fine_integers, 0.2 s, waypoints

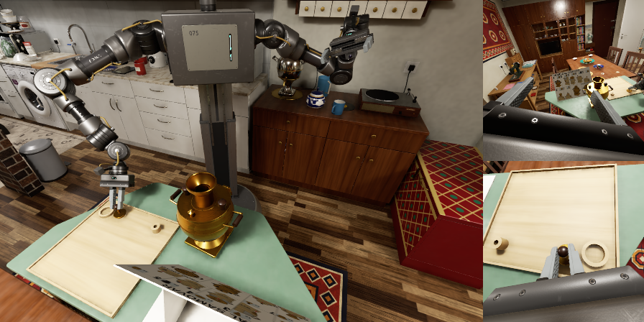R 509 -407 59, 63 -11 -77, -17 -99 0, 18. L 445 398 556, 80 -58 -15, -59 -72 -37, 110. Base. Camera 1146 9 713, -79 8 -60, 11 99 -1
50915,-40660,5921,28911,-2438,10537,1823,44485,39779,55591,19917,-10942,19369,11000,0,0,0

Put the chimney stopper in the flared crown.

51095,-40299,8158,28967,-2252,10561,0,44473,39767,55599,19916,-10943,19370,11000,0,0,-3
